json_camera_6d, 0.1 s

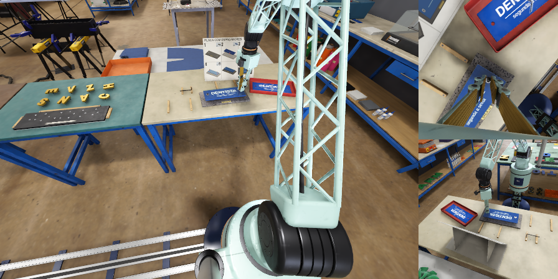R 235 -381 1021, 0 58 81, 57 67 -48, 15. Base. Camera 1565, 0 -58 -81
{"arm": {"position": [0.235, -0.381, 1.021], "rotation": [0.821, -0.464, 0.333, 0.571, 0.669, -0.476], "gripper": 0.015}, "base": [0.000, 0.000, 0.000]}

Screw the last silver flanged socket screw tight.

{"arm": {"position": [0.235, -0.381, 1.021], "rotation": [0.577, -0.665, 0.475, 0.817, 0.470, -0.334], "gripper": 0.015}, "base": [0.000, 0.000, 0.000]}
